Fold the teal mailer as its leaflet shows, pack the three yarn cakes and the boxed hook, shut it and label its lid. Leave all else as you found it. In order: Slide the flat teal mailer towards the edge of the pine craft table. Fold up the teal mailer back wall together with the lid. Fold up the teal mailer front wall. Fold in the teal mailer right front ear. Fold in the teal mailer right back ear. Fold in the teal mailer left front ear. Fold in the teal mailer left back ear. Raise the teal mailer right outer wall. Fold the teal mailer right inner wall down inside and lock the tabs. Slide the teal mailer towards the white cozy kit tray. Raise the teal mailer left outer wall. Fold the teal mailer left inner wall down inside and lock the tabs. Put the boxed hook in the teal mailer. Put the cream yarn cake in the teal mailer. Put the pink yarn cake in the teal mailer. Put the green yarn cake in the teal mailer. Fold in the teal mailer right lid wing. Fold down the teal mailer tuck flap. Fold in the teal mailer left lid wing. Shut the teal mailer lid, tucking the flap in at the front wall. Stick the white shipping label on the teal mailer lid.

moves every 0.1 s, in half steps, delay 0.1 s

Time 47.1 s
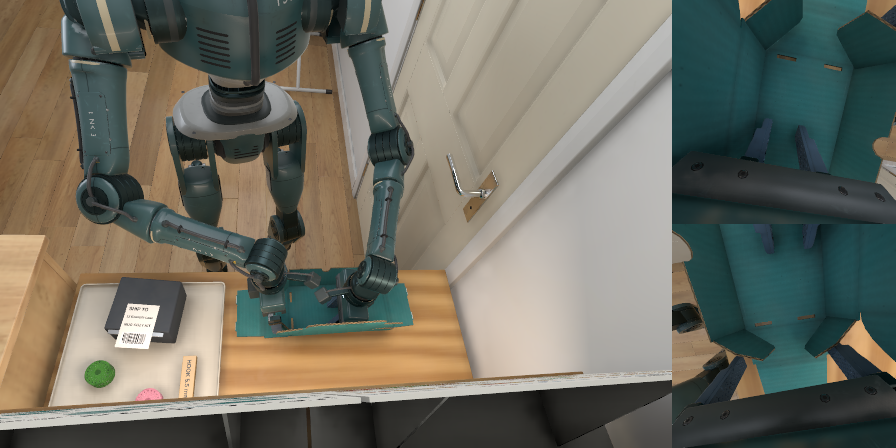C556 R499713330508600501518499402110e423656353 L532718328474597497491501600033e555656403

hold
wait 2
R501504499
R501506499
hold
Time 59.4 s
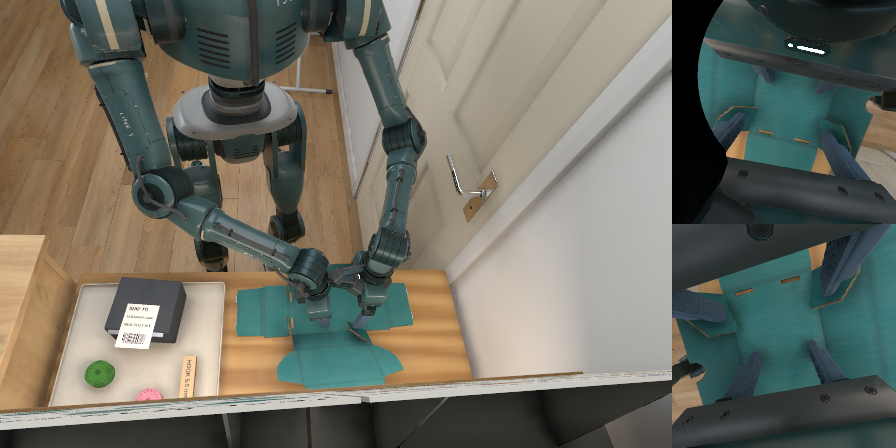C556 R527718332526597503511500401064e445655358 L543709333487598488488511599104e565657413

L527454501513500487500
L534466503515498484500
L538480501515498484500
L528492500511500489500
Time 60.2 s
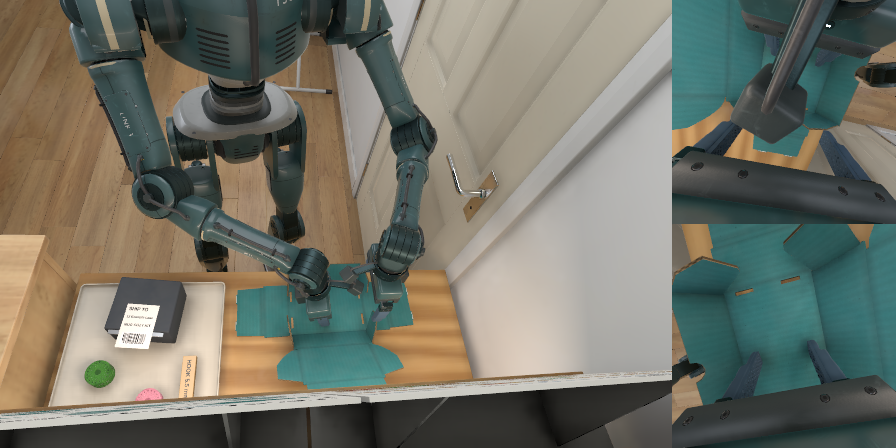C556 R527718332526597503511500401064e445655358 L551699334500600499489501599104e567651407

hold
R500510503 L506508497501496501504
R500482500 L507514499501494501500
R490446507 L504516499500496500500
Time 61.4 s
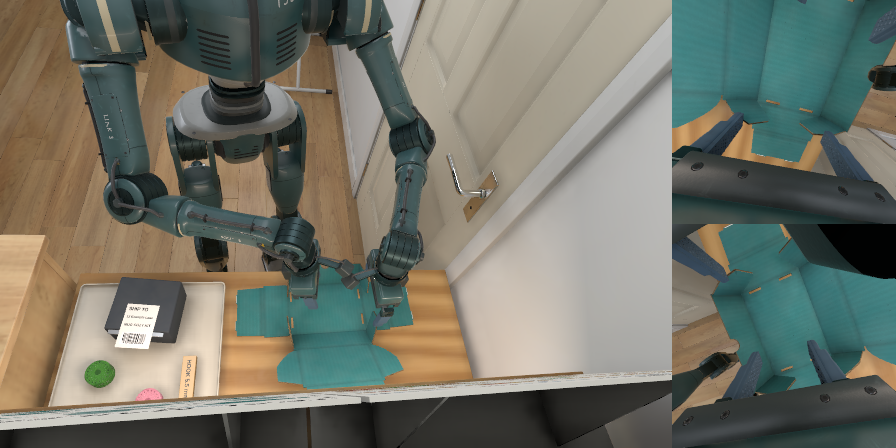C556 R520701335527596499496500400064e433657355 L553704333500600499485501599108e566652408

hold
R500500500
hold
R500500500
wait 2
R479496499499524499496 L499514504503500500460
R460490497500548497500 L499518504503500500460
R453490496501556496500 L497522509504500501460
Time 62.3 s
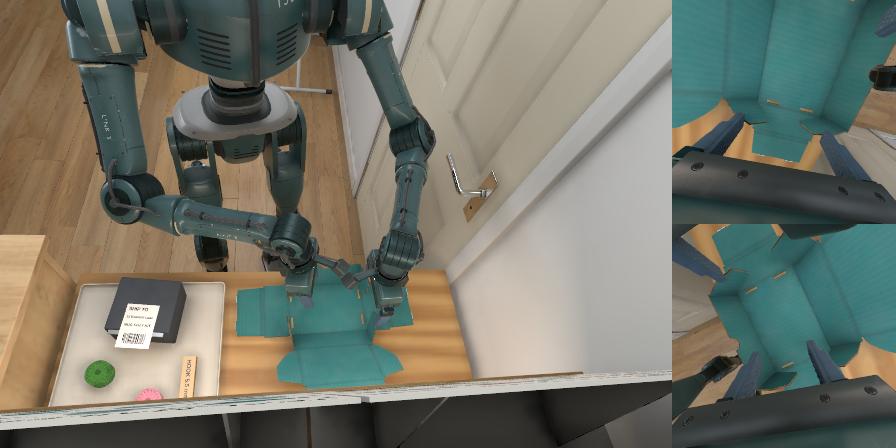C556 R515700335528596494478500402060e429660357 L553704333501600498485502599096e566653408

R453490493501556496500 L499528510504500501460
R453494493500556494500 L497532511504500501460
R452498492500558494500 L497534511507502501460
R452504489500558497500 L497534511507502501463
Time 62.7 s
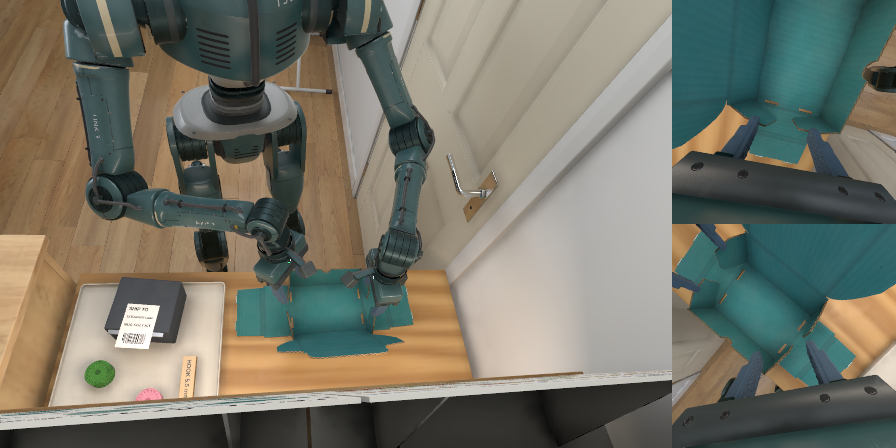C556 R505698334527595482439502421060e420665362 L553705335500600498485502599055e567653409

R452512483500556497500 L497534509
R450518479501556496500
R448524479501556496500 L497520506
R449528478500556497500
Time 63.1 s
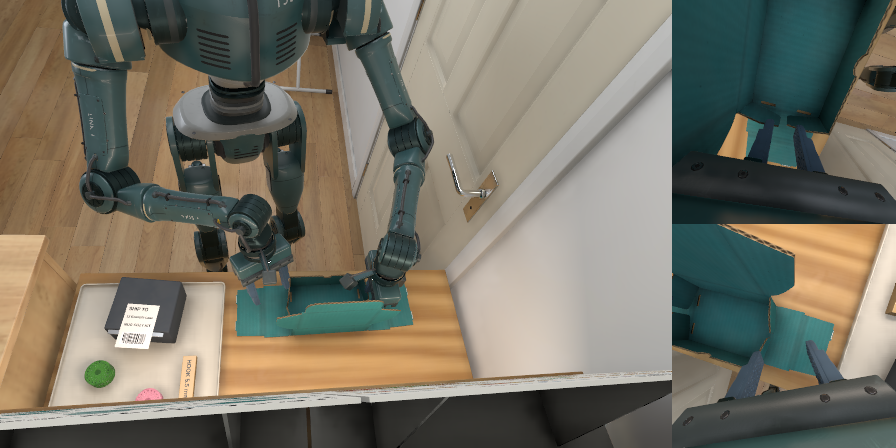C556 R495701330520594474414504448060e416668366 L553707335500600499485501599028e566654409

R452532478499554496500
R457544481500546497500
R469552486500534497500
R484534493500518497500
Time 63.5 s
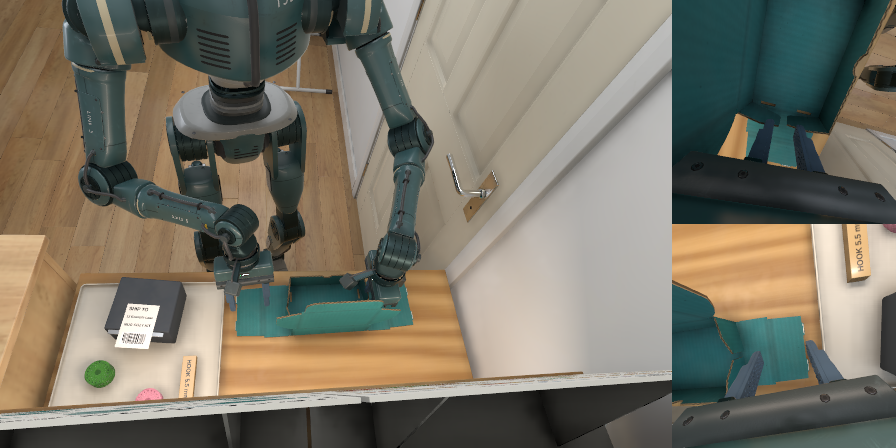C556 R484710326511594467401507486060e411672375 L553707335500600499485501599028e566654409

R496512499
hold
hold
R503514497
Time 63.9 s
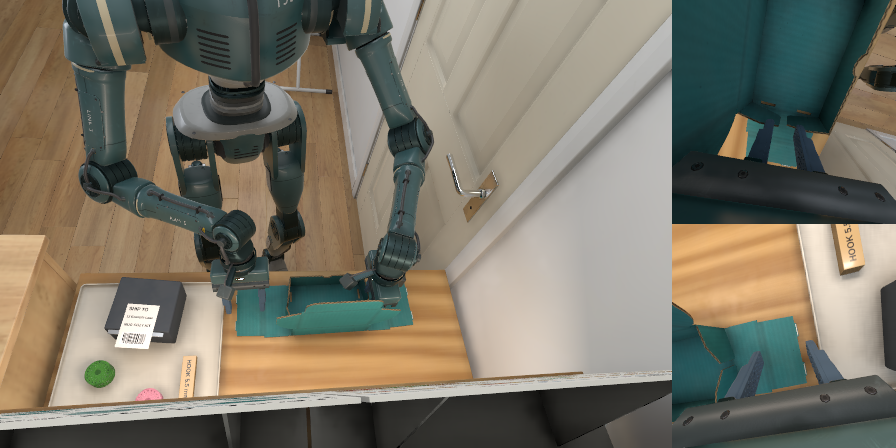C556 R483712326511594467401507488060e411672375 L553707335500600499485501599028e566654409

R501528496
R501530499
R503522500
R503514500
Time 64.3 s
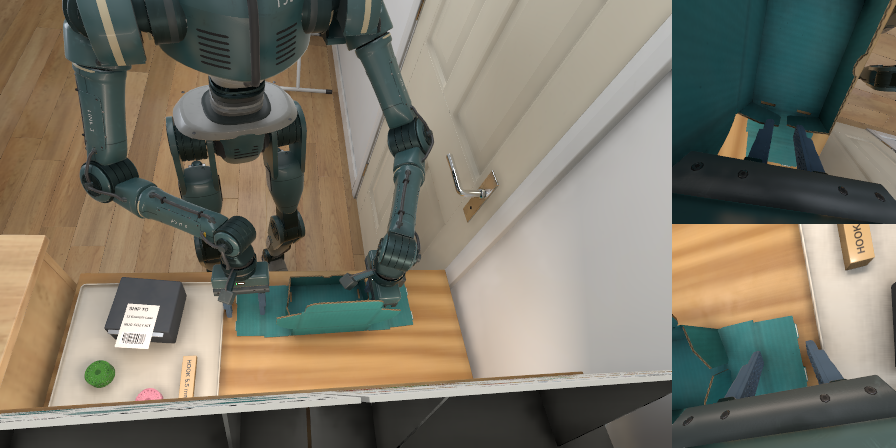C556 R484717325511594467401507488060e411673376 L553707335500600499485501599028e566654409

R503510500
R508506500
R516506501
R521504501
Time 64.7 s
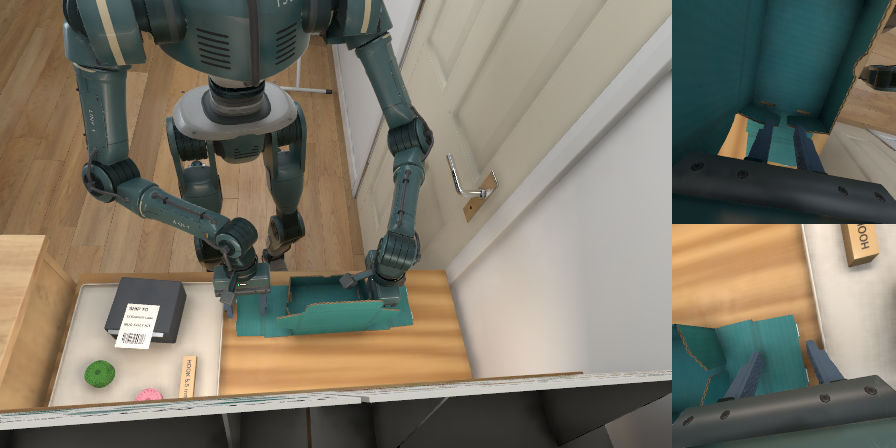C556 R484718325510594466401506488061e412673376 L553707335500600499485501599028e566654409

R524500501
R518490501
R516476501500498497500
R520468503
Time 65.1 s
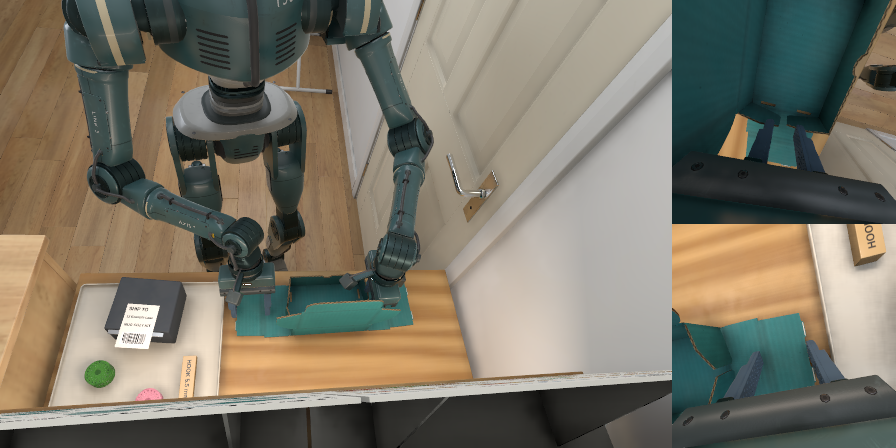C556 R486716326509594467401505489061e414673376 L553707335500600499485501599028e566654409

R525468503e513494487
R528472503
R528474503
R530478501
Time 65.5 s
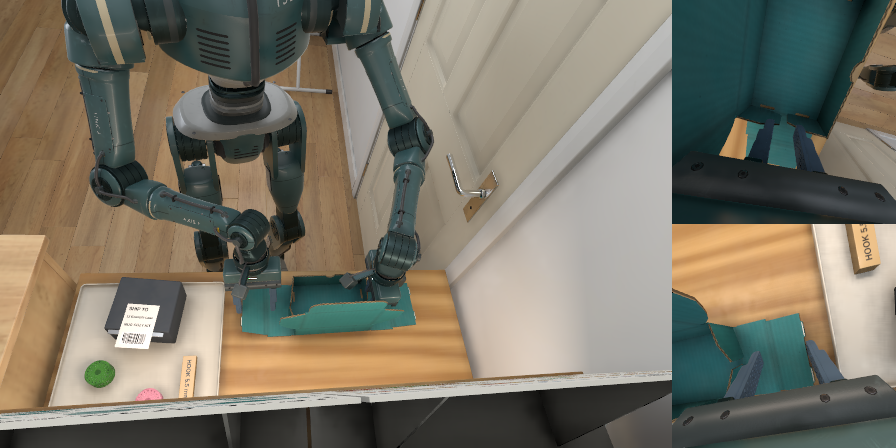C556 R489710326509594466401505488061e416672374 L553707335500600499485501599028e566654409

R531482503
R534494503
R537506503
R534516503
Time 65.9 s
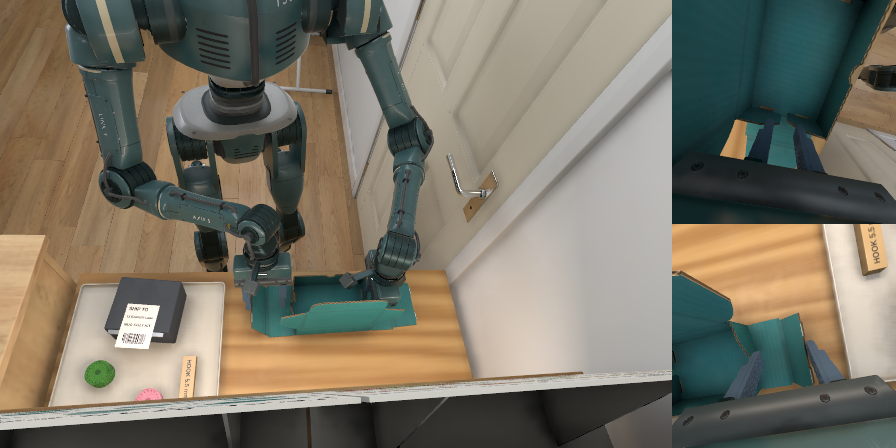C556 R496707327510594466401506488060e423671373 L552707335500600499485501599028e566654409

R525512503
R514506500 L500520506
hold
hold
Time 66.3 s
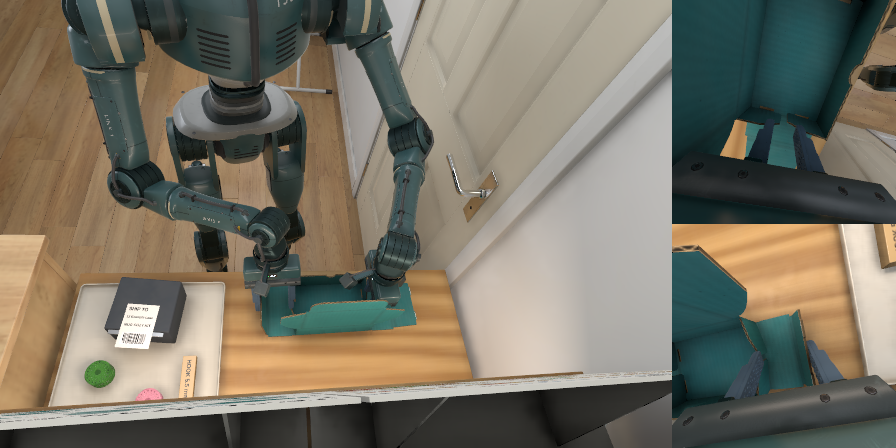C556 R499709327510594467401507488060e425671373 L552707335500600499485501599028e566654409

R496502499500500500460
R489502497500500500460
R486502497500500500460
R489502497500500500460
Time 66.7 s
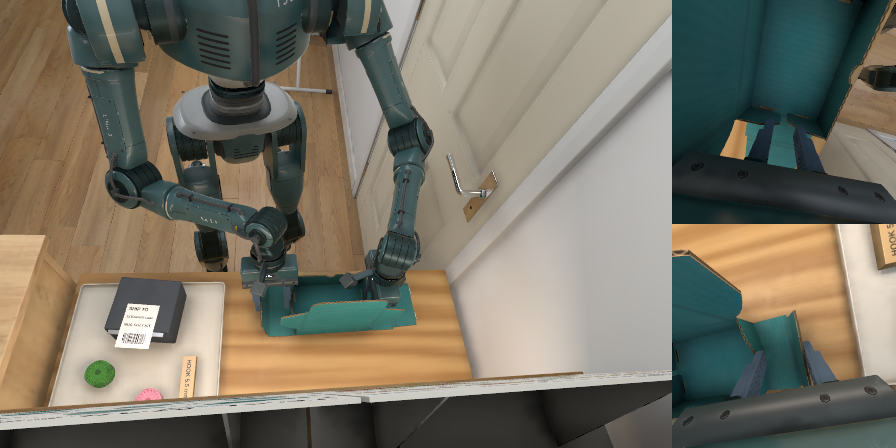C556 R497709327511594466401507488041e423672373 L552707335500600499485501599028e566654409

R489504497503500500460
R489504497
R493502499500500500500
hold
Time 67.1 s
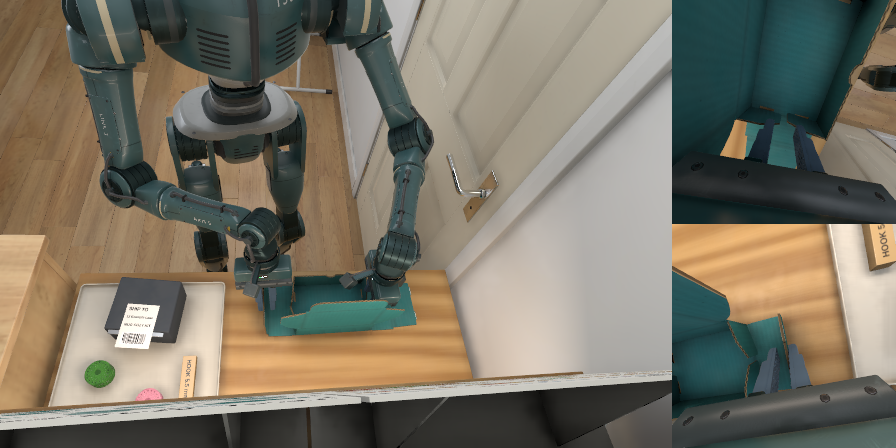C556 R494709327511594467401507488006e421672374 L552707335500600499485501599028e566654409

hold
R506500500
R506494500
R507486499
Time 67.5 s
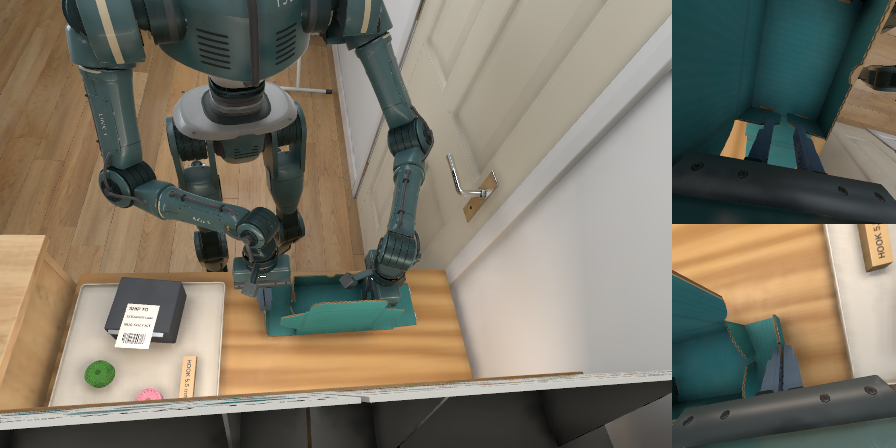C556 R494709327510594467401506488002e421672374 L552707335500600499485501599028e566654409

R511478500
R514472500
R517470500
R521472501
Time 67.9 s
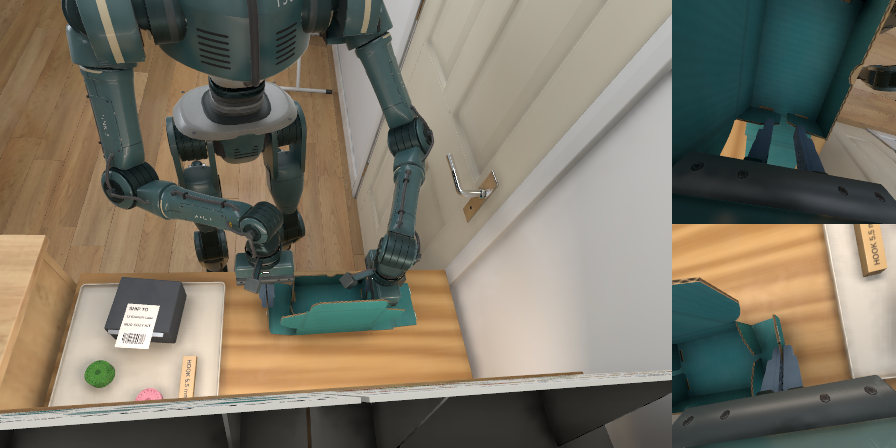C556 R496703327510594467401506488002e423671372 L552707335500600500485500599029e566654409

R524474501
R527478501
R528480503
R531484503
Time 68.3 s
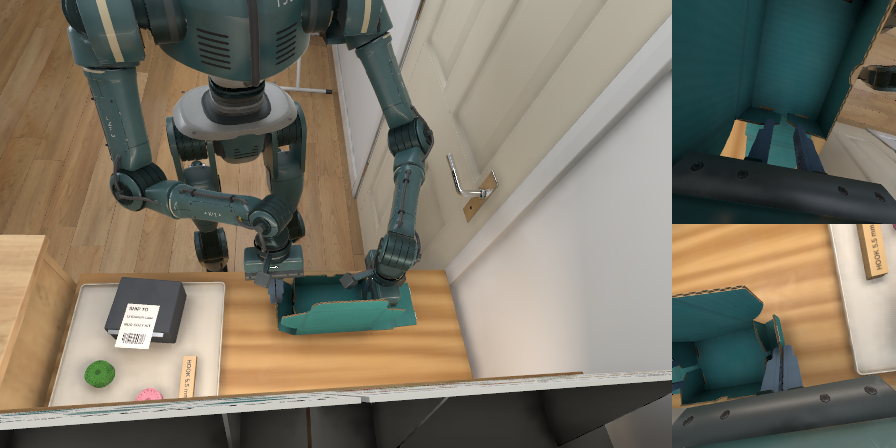C556 R501698327510594467401507488002e429670371 L552707335500600499485501599028e566654409

R531488503
R531490503
R531494503
R527498501e518490493
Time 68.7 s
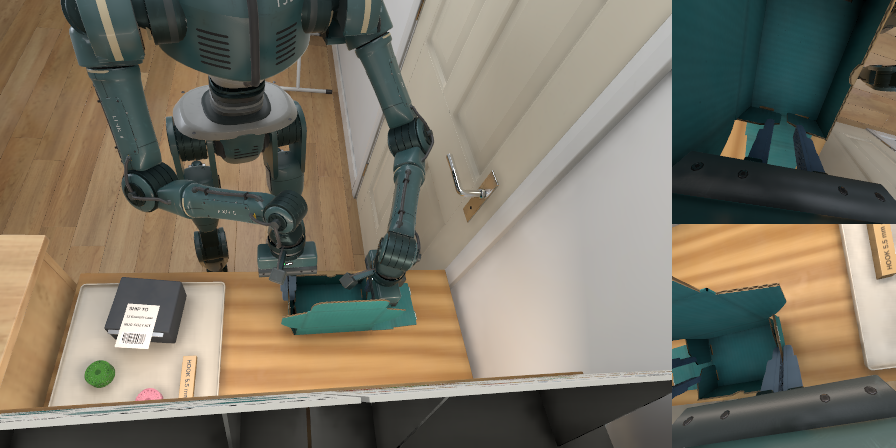C556 R507696328510594467401506489002e435668370 L552707335500600499485501599028e566654409

R517500500
hold
R503500500
hold
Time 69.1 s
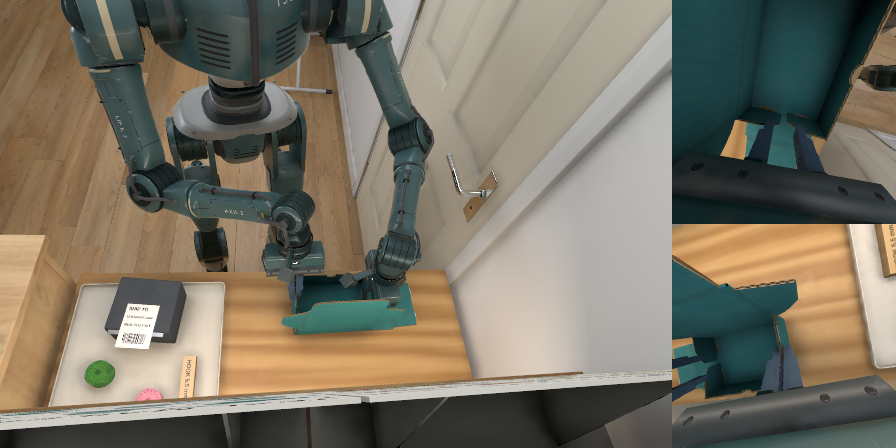C556 R509696328510594467401507488002e436667369 L553707335500600499485501599028e566654409

R503500500500500500516
hold
R501502499
hold
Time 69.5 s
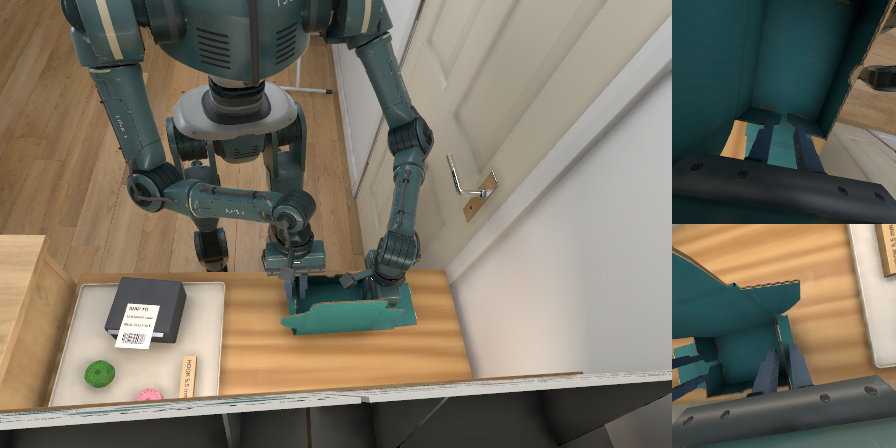C556 R509695329510594467401507488018e436667370 L552707335500600499485501599028e566654409

R497498497
R477474495500500494500
R453452493498500487500
R431464491498500476500
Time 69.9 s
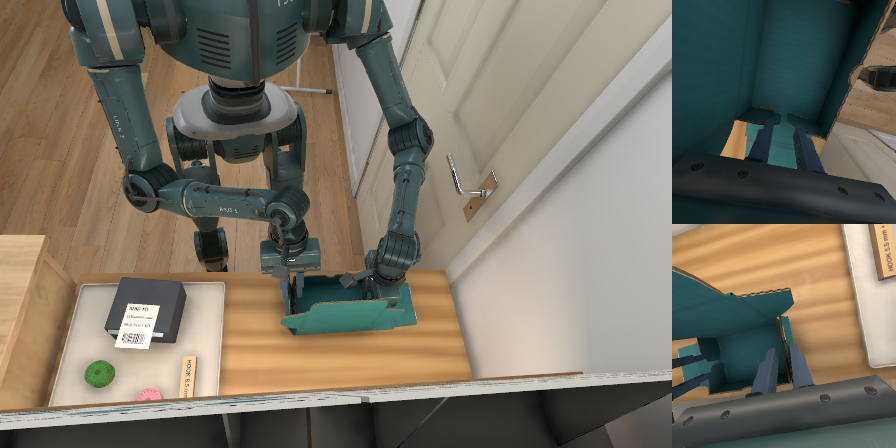C556 R504690328515593466401511488018e431668369 L552707335500600499485501599028e566654409

R419492488495502465500
R416516488494504460500
R422530491493506459500
R433546491491506460500
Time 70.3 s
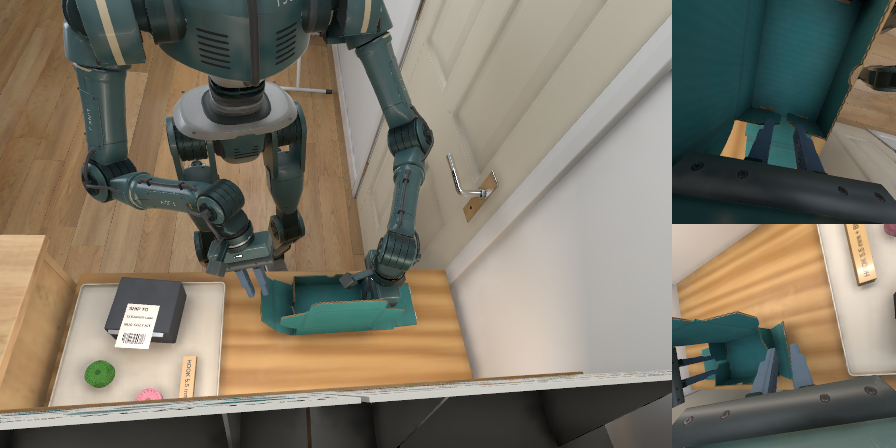C556 R486691326539584461408538490018e404673380 L552707335500600499485501599028e566654409

R450562493490506462500
R486574497494504463500
R517574500500504466500
R520546500501502479500
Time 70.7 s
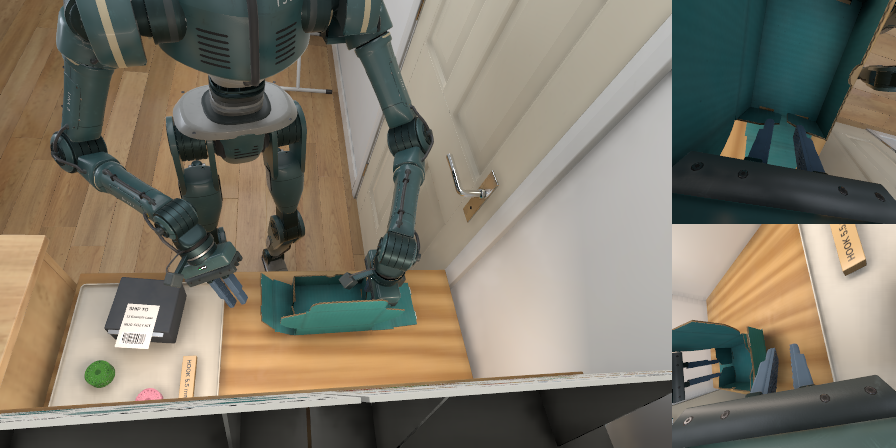C556 R481704325557570457420559490018e391673393 L552707335500600499485501599028e566654409

R508516500
hold
R501502499500500500500
hold
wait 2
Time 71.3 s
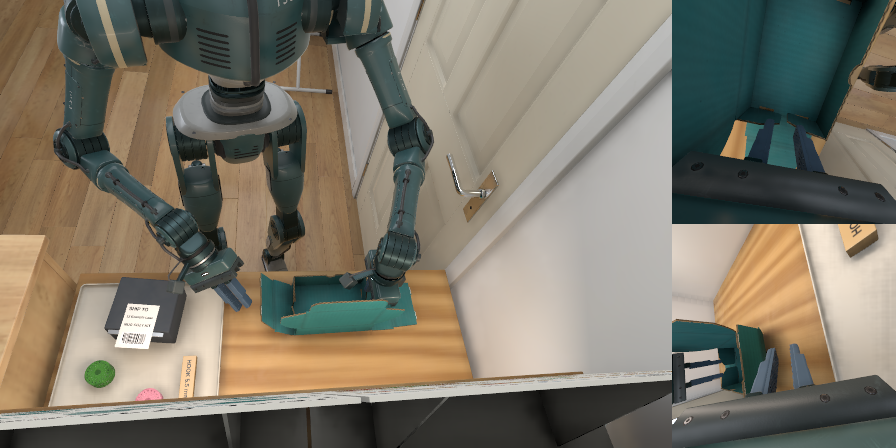C556 R483708325561566457424564491018e391674396 L552707335500600499485501599028e566654409

hold
R503500497
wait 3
R520502500501500487526
R537504503503500475500
R544504504504500473500
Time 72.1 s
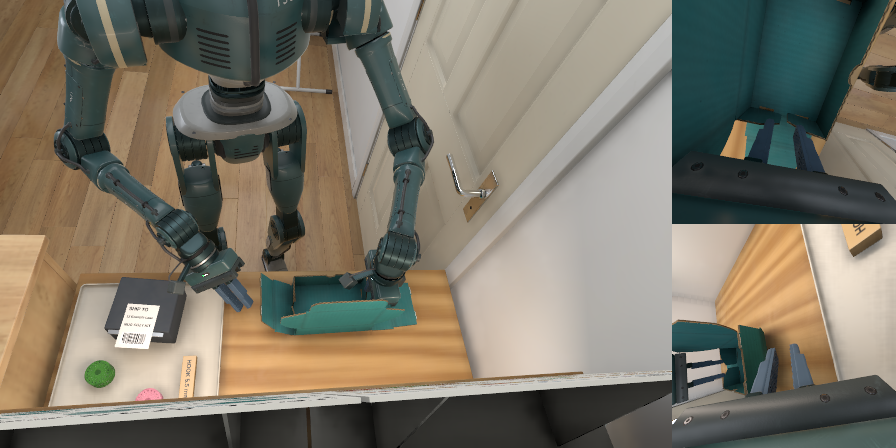C556 R484707325564564457426567491020e391674396 L552707335500600499485501599028e566654409

R544502504503500475500
R544498504501500479500
R545498505503500483500
R548496505503500489500
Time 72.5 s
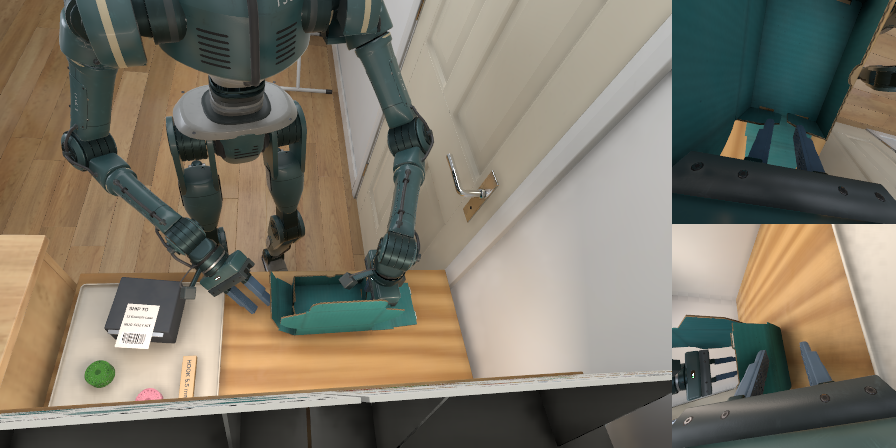C556 R495707327575551458442581493044e396676396 L552707335500600499485501599028e566654409

R548496505503500494500
R541494504500500506500
R533492501497500517500
R527490501497498523500
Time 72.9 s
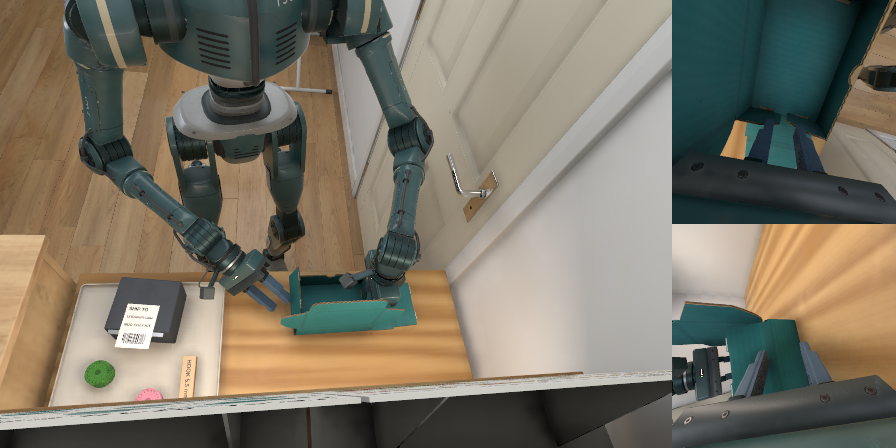C556 R503706328576550459443582494044e403677397 L552707335500600499485501599028e566654409

R524492501496498527500
R524496501496500530500
R525500503497500531500
R520502503497500534500e548498480
